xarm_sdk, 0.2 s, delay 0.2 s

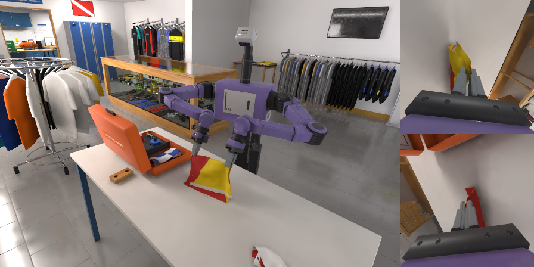R 452 -112 162, 42 -11 -90, -87 23 -43, 3. L 513 119 198, 42 -11 -90, 87 -23 44, 12. Base. Camera 1385 456 776, -79 -45 -41, -51 86 2
right.set_servo_cartesian([452.1, -111.9, 161.6, -154.4, -0.1, -105.0])
right.set_gripper_position(24)
left.set_servo_cartesian([513.2, 118.6, 197.8, 154.2, -0.1, 75.1])
left.set_gripper_position(104)
base.move(0.0, 0.0, 0.0)

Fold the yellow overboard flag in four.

right.set_servo_cartesian([445.2, -110.0, 156.4, -154.4, -0.1, -105.0])
right.set_gripper_position(28)
left.set_servo_cartesian([507.4, 120.6, 190.6, 154.2, -0.1, 75.1])
left.set_gripper_position(61)
